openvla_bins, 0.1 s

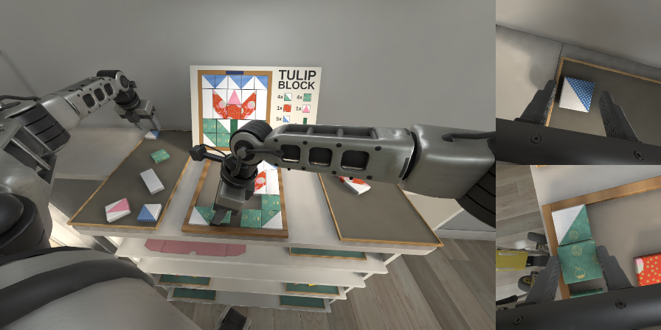R -68 104 423, -37 68 64, 6 -67 74, 48. L -391 -152 708, 1 44 90, 100 2 -3, 56. Base. Head 29 42. Camera 410, 0 -74 -67

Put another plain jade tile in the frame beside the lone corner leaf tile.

128 131 131 128 128 128 84 128 131 131 128 128 128 131 128 128 128 128 128
